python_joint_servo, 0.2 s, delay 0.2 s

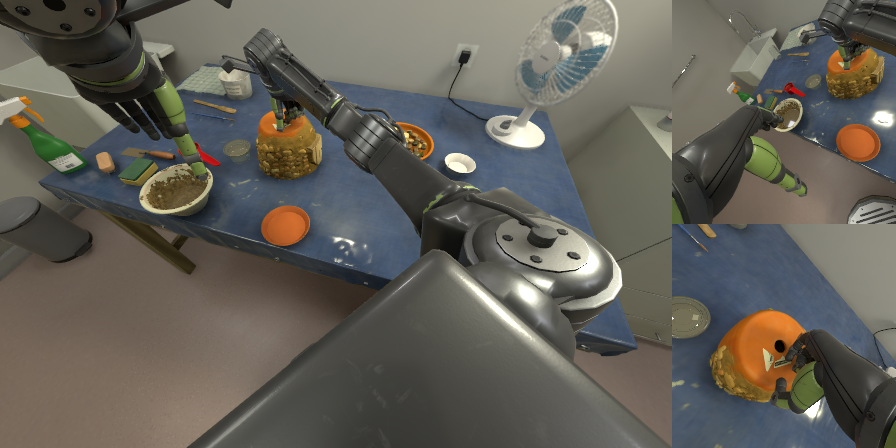R joints 73 22 -41 51 26 -96 57, 665 -303 950, -13 13 -98, 67 -72 -18, 16, tips 17 25 106, 17 70 108, 6 43 74, -10 40 66, -21 39 60. L joints 119 12 -84 102 83 -96 89, 424 -41 1147, 0 0 -100, -100 0 0, 96, tips 15 12 123, 21 -106 124, 4 -106 125, -13 -107 122, -28 -104 102. Torso joints 397. Camera 81 -45 1355, 45 -34 -82, -60 -80 0
right.servo_j([1.266, 0.376, -0.723, 0.895, 0.447, -1.668, 1.003])
right.gripper.move(0.016)
right.move_thumb(0.017, 0.025, 0.106)
right.move_index(0.017, 0.070, 0.108)
right.move_middle(0.006, 0.043, 0.074)
right.move_ring(-0.010, 0.040, 0.066)
right.move_little(-0.021, 0.039, 0.060)
left.servo_j([2.077, 0.210, -1.472, 1.785, 1.450, -1.668, 1.561])
left.gripper.move(0.096)
left.move_thumb(0.015, 0.012, 0.123)
left.move_index(0.021, -0.106, 0.124)
left.move_middle(0.004, -0.106, 0.125)
left.move_ring(-0.013, -0.107, 0.122)
left.move_little(-0.028, -0.104, 0.102)
torso.move(0.397)

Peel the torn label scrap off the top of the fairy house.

right.servo_j([1.241, 0.449, -0.752, 1.012, 0.536, -1.585, 0.833])
right.gripper.move(0.017)
right.move_index(0.016, 0.070, 0.109)
left.servo_j([2.079, 0.210, -1.471, 1.783, 1.452, -1.669, 1.560])
